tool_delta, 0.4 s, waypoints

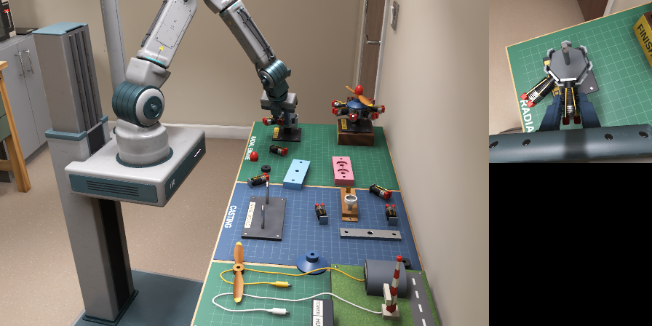R 119 644 1535, 17 88 45, 93 0 -35, 25. Base. Camera 1530, -1 47 89, 100 1 0

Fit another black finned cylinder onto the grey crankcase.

R496500508500500500475 B500500500
